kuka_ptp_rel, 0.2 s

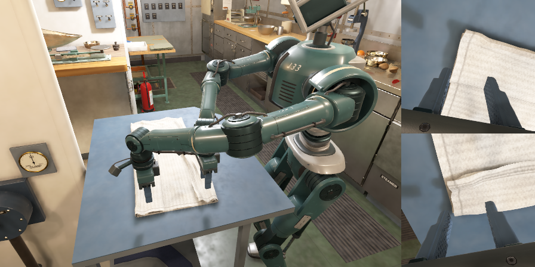R joints 86 -17 -107 64 -86 74 -111, 404 162 905, -1 0 -100, 21 -98 0, 44. L joints 87 25 -107 56 -82 73 -136, 598 214 905, 0 -1 -100, 25 -97 1, 44. Torso joints 445. Base. Camera 457 805 1490, -5 -85 -52, -100 6 0

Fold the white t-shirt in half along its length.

R: PTP_REL {A1 -0.20, A2 -1.04, A3 -0.04, A4 -0.91, A5 0.06, A6 0.33, A7 -0.66}
L: PTP_REL {A1 0.01, A2 0.08, A3 0.03, A4 0.27, A5 -0.06, A6 -0.02, A7 -0.67}
